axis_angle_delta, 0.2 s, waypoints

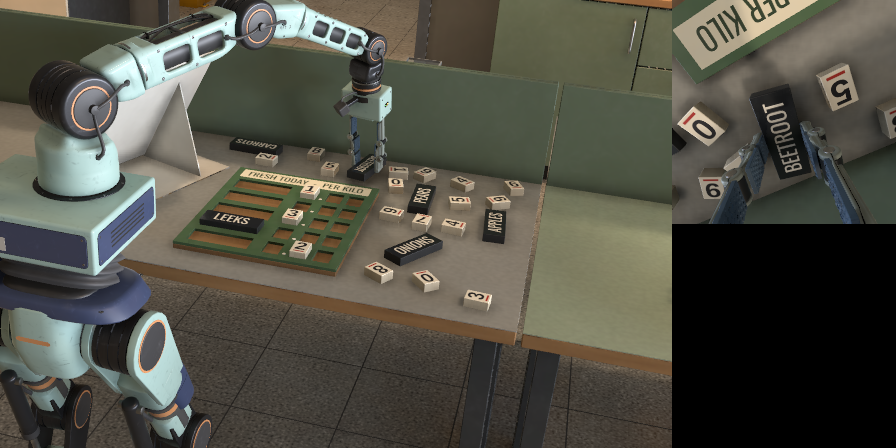R 681 -349 39, 18 -4 -98, 21 98 0, 43. Base. Camera -1235 -748 850, 87 21 -45, 26 -96 6

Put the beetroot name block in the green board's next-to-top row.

position: -6.6 5.1 4.8; rotation: 0.04 0.02 1.00 24.4; gripper: 3.4
base: -0.1 0.0 0.0
